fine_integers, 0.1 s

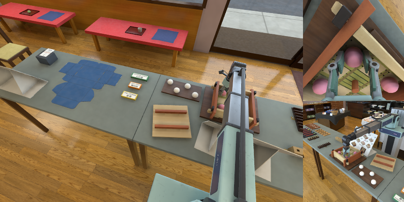R 861 -67 74, 0 0 -100, 70 -71 0, 39. Base. Camera 25 195 886, 57 20 -79, 33 -94 0
86131,-6680,7394,-29085,-11869,-48,3920,0,0,0

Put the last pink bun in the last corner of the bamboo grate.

86131,-6680,7394,-29089,-11871,-43,5127,2,-1,0
